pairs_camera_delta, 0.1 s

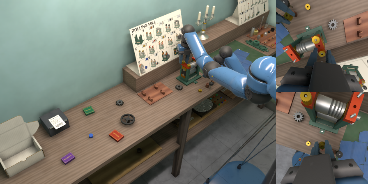R 436 -115 1820, -34 52 78, 37 -69 63, 21. L 296 -200 1833, -1 75 66, -99 9 -12, 31. Base. Camera 1224, 1 -74 -67

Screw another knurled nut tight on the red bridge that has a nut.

R: position x=+0 y=+0 z=+0 grip=-20 | L: position x=+0 y=+0 z=+0 rotation rx=+0.0 ry=+0.1 rz=+0.0 grip=-7 | base forward=+0 left=+0 turn_left=+0.0
